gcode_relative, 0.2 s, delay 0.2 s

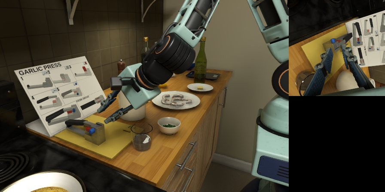R 495 227 144, 74 -3 -67, 67 -6 74, 26. Base. Camera 132 638 401, 46 -81 -36, -87 -49 -2

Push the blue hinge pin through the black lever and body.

G91 G1 X-0.2 Y-0.6 Z1.6
